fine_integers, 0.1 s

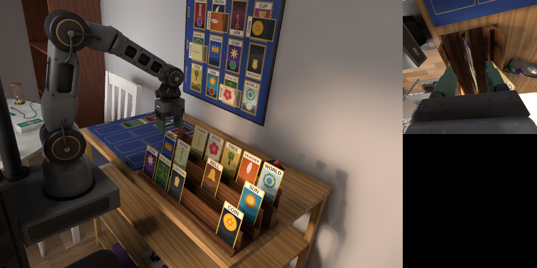R 413 -54 193, 0 0 -100, 100 0 0, 60. Base. Camera -162 -832 635, 62 65 -44, 75 -66 6
41349,-5384,19279,22247,22155,42,6000,0,0,0

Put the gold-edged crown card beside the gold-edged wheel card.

41347,-5378,17974,22247,22147,28,2000,-9,0,-6
